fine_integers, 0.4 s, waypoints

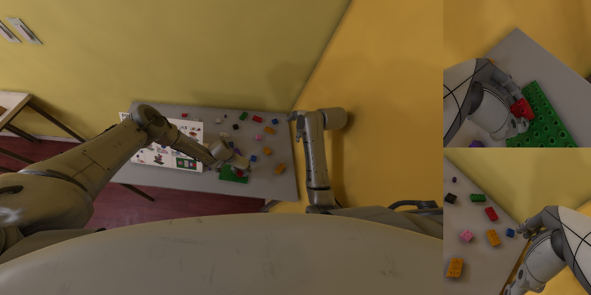R 555 -383 225, 0 0 -100, 100 0 0, 104, tips 9 -10 133, 25 112 135, 7 113 135, -11 113 131. L 424 -128 26, 0 -1 -100, 25 97 -1, 25, tips 15 -30 134, 25 -72 135, 7 -72 135, -11 -47 60. Base. Camera 119 -6 852, 50 -3 -87, -7 -100 0
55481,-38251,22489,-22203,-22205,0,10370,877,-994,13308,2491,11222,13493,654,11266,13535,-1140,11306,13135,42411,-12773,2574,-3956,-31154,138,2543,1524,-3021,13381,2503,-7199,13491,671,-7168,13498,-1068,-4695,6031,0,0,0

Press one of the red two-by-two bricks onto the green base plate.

55612,-38335,22420,-22193,-22192,10,10370,877,-993,13308,2491,11221,13493,655,11266,13535,-1140,11305,13136,42480,-12759,2871,-3982,-31153,121,2781,1525,-2921,13378,2433,-7382,13515,658,-7298,13472,-1066,-4635,6042,3,-2,0
